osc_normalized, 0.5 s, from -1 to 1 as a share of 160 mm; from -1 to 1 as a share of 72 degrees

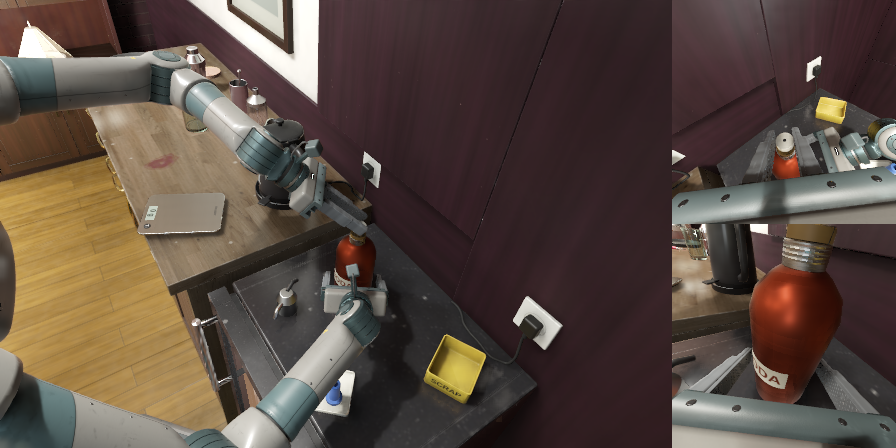R 726 -16 50, 45 73 -51, 85 -52 -1, 113. L 723 -23 245, 66 -41 -63, -53 -85 0, 30. Base. Camera 327 -573 855, 38 63 -68, 87 -49 4

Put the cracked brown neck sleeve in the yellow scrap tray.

[-0.026, -0.041, 0.067, 0.000, 0.000, 0.000, -0.77, 0.001, 0.001, 0.599, 0.000, 0.000, 0.000, 0.99, 0.000, 0.000, 0.000]
